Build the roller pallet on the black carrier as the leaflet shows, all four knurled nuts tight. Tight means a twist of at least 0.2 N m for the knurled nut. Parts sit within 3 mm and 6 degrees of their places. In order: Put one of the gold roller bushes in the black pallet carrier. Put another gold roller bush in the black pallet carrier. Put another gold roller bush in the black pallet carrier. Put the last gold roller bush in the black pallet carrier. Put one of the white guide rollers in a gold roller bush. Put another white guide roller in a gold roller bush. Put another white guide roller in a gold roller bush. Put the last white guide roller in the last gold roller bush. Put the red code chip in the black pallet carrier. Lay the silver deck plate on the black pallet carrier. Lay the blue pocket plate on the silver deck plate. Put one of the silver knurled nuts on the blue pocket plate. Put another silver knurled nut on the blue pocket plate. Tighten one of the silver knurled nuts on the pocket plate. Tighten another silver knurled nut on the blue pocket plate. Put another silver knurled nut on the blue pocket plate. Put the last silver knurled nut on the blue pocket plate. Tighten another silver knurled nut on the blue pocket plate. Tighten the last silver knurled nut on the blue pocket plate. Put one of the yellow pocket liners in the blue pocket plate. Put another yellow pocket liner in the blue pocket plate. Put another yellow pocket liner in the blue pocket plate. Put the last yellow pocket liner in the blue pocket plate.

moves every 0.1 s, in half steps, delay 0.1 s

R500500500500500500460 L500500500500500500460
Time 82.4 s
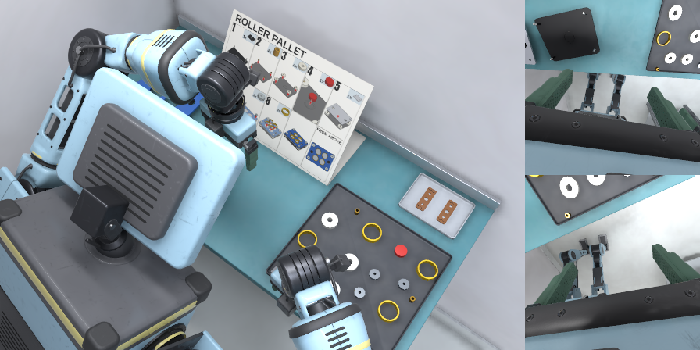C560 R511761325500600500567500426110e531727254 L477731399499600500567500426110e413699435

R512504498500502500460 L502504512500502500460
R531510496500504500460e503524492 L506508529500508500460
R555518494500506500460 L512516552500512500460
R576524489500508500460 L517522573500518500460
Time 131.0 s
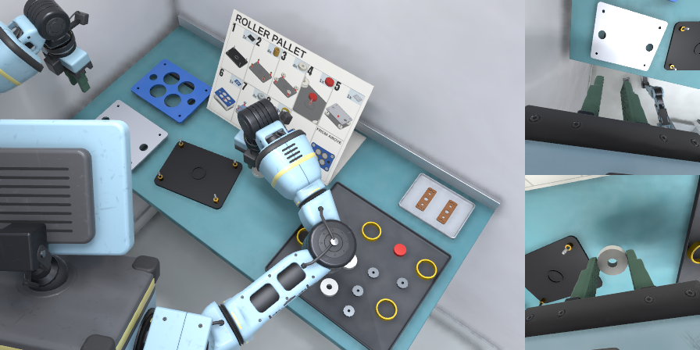C560 R490786420500600500583500444040e524746353 L384747456500600500579500439026e333716403

R405500555e429494568
R405498555
R405500555
R405498555
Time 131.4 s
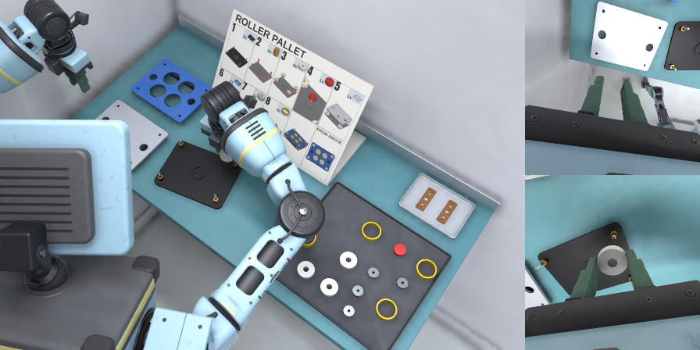C560 R469787432500600500583500444040e509745368 L384747456500600500579500439026e333716403

R403500554
R407500553
R414500550e399488538
R434502539e417488526
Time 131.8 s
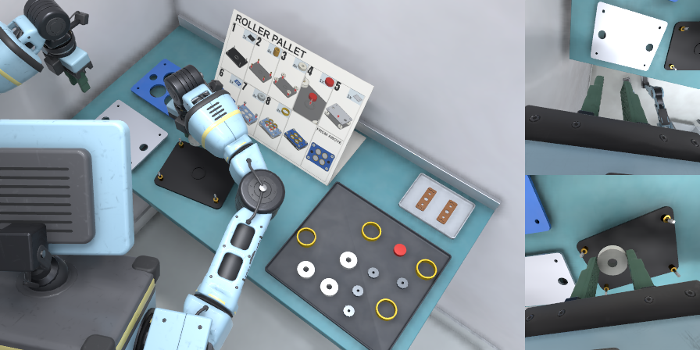C560 R449786444500600500583500444040e488744380 L384747456500600500579500439026e333716403

R453502527e439490515
R478502515
hold
hold
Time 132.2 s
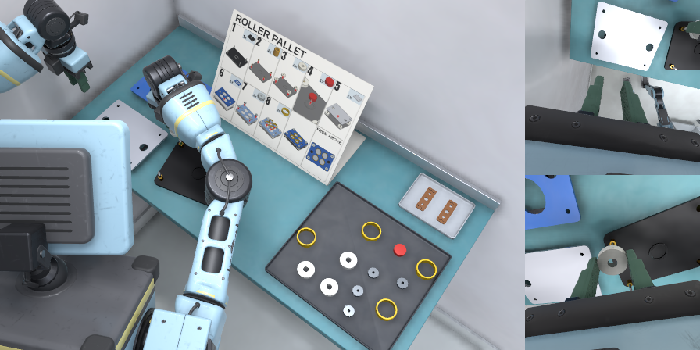C560 R438787450500600500583500444040e475742384 L384747456500600500579500439026e333716403

hold
R500506498
R499512496498500498500
R498524498
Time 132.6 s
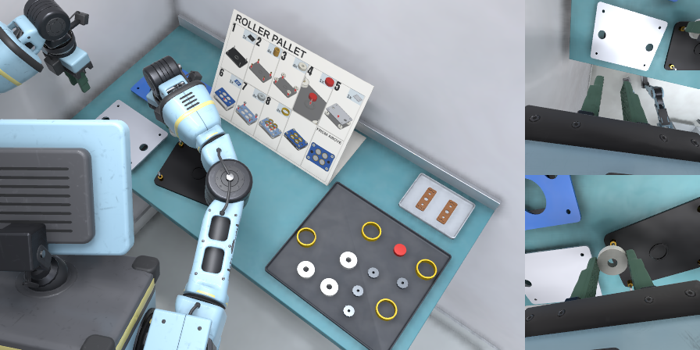C560 R438787450500600500583500444040e475743383 L384747456500600500579500439026e333716403

R500534500
R500542500
R502544500
R500540500
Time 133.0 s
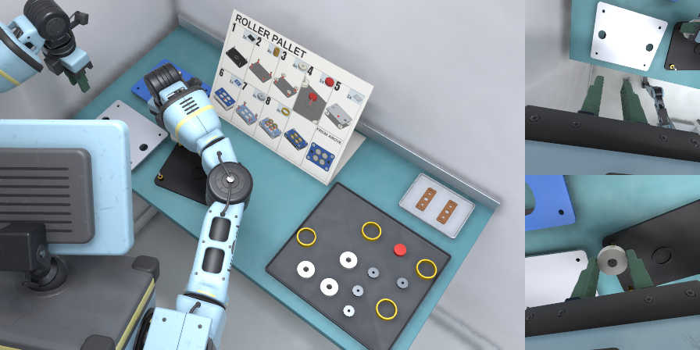C560 R438794450501600499583499444040e475746384 L384747456500600500579500439026e333716403

R500538500
R500530500
R500524500
R500518500
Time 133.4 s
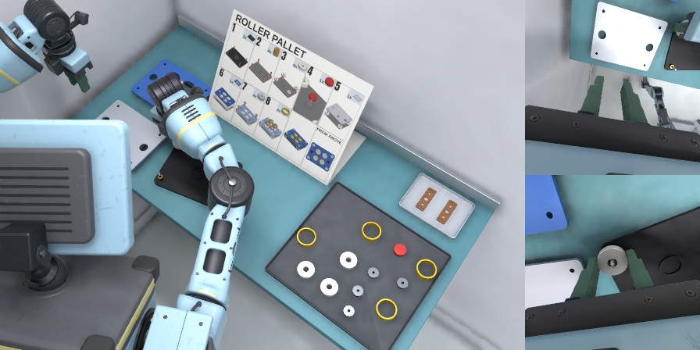C560 R438803450501600499583499444040e476752383 L384747456500600500579500439026e333716403

R500516500
R500510500
R500504500
hold
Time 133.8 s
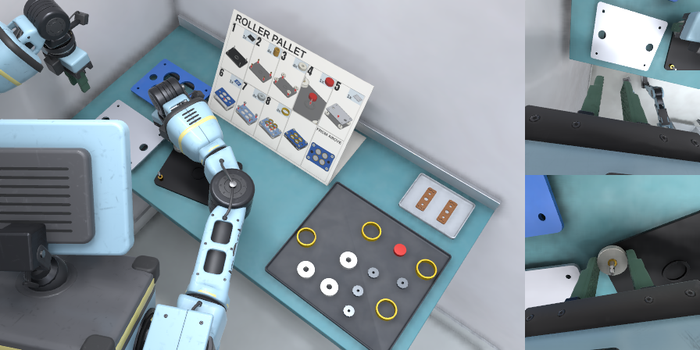C560 R438806450501600500583499444040e476753383 L384747456500600500579500439026e333716403

hold
R500500500500500502513
hold
hold
hold
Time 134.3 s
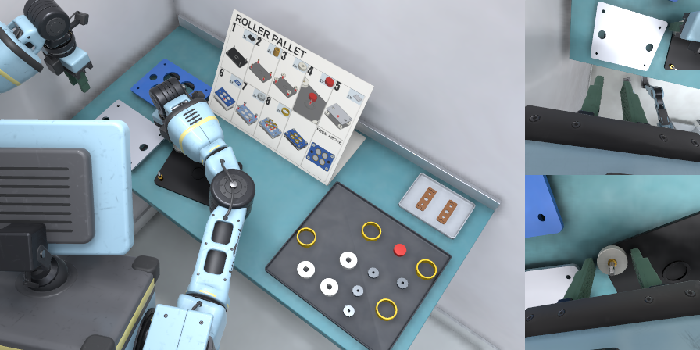C560 R438806450500600500583500444053e476753383 L384747456500600500579500439026e333716403

R500488500
R500468500
R503442496
R510422489500498498500e515454496
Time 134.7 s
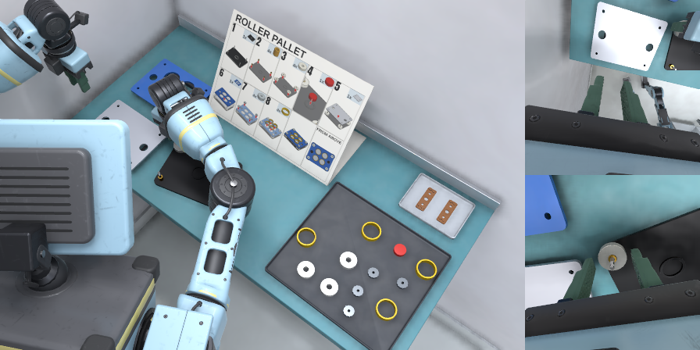C560 R438801450500600499583500444053e476751383 L384747456500600500579500439026e333716403

R526426472
R548452446
R567480429
R572496422
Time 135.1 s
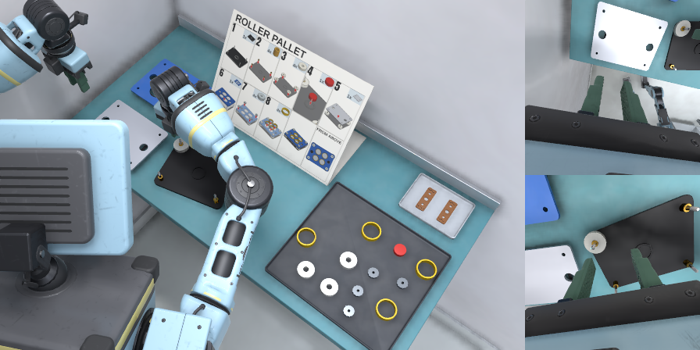C560 R447788440501600500584500445053e492745378 L384747456500600500579500439026e333716403

R573502420498498502500e603508445
R573502420
R573502420
R573504420
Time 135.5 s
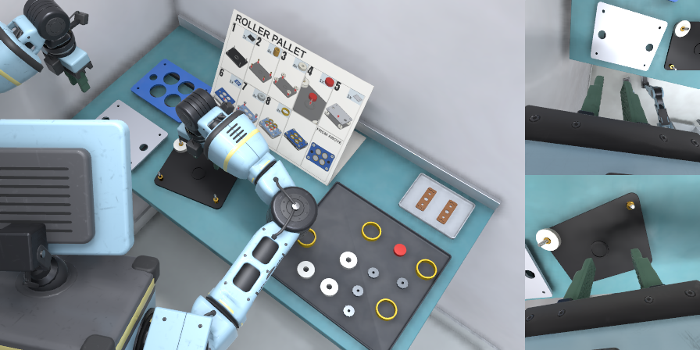C560 R461787425500600500584500446053e508746369 L384747456500600500579500439026e333716403

R572502422498498500500
R572502422
R572502422
R573502420e562500410
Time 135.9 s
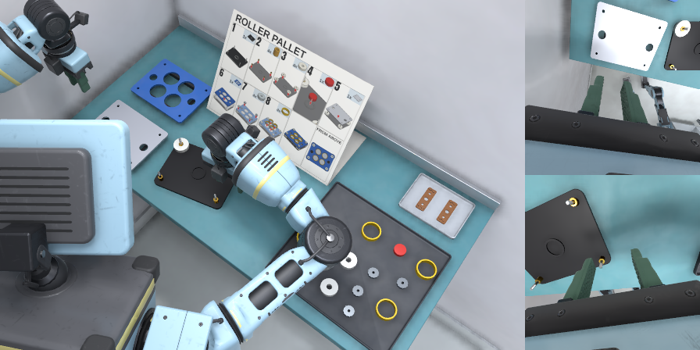C560 R478787406500600500584500446053e527749349 L384747456500600500579500439026e333716403

R573502420e554494407
R572502422500498500500
R570502423
R570502423
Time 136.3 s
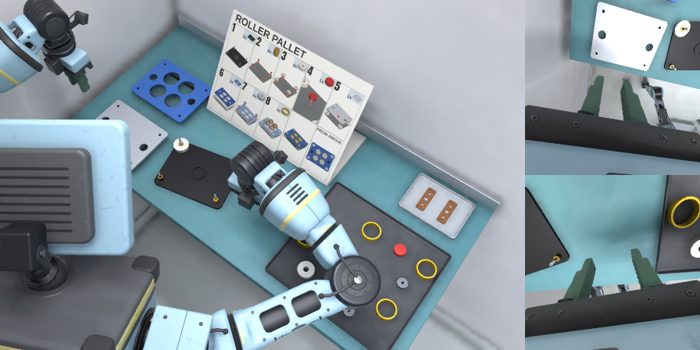C560 R493788388500600501585500447053e538748328 L384747456500600500579500439026e333716403

R570500423
R572502422498498502500
R572502422
R570502423
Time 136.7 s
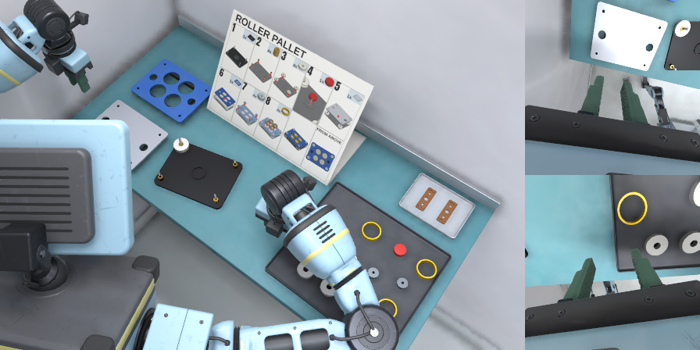C560 R508788371500600500585501448053e542747303 L384747456500600500579500439026e333716403

R563516432
R550542447
R531556466
R515552484500498500500
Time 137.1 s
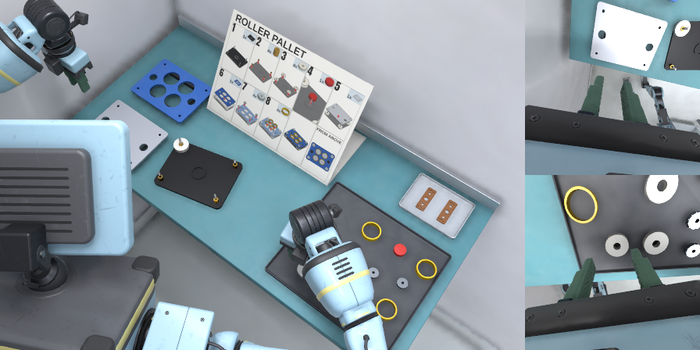C560 R519795359500600500586500448053e540746286 L384747456500600500579500439026e333716403

R503536496
hold
hold
hold
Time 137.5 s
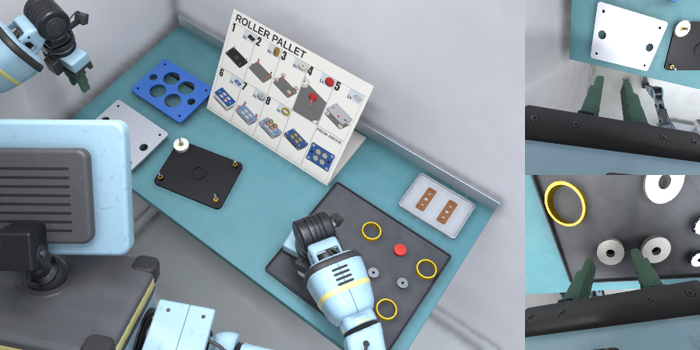C560 R519800358500600500586500449053e540746284 L384747456500600500579500439026e333716403

hold
R499514504
R499528506
R499530506
R500522502
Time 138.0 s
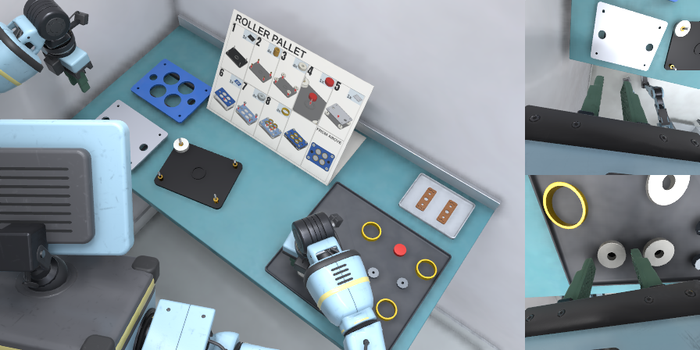C560 R519803359500600500586500449053e540746285 L384747456500600500579500439026e333716403

R500512500
hold
hold
hold
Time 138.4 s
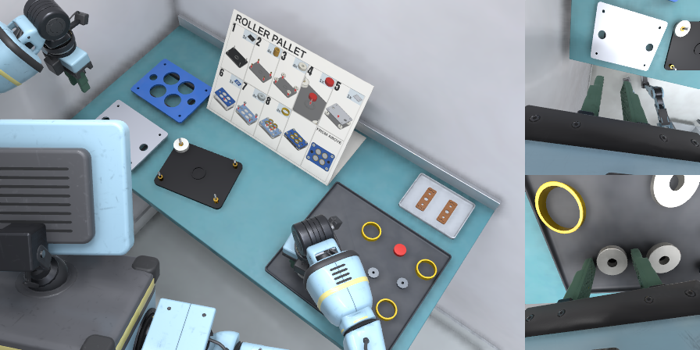C560 R519806359500600500586500449053e540747286 L384747456500600500579500439026e333716403

hold
R500500500500502500460
R500500500500502500460
R500500500500500500460
R500500500500498500490
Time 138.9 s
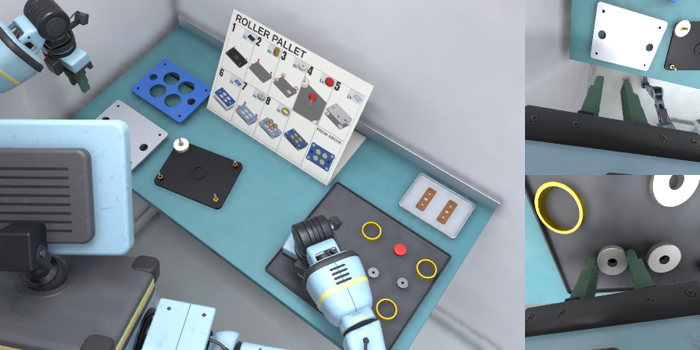C560 R519806359500600500586500448041e540747286 L384747456500600500579500439026e333716403

R500496500500500500490
R500478500500500500490
R500456502
R495430505
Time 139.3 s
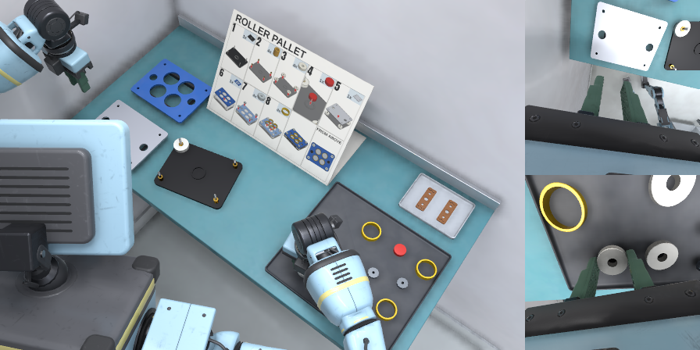C560 R519801360500600500586500449041e540746286 L384747456500600500579500439026e333716403

R486416512
R461430531
R438454549
R424480564e504506610
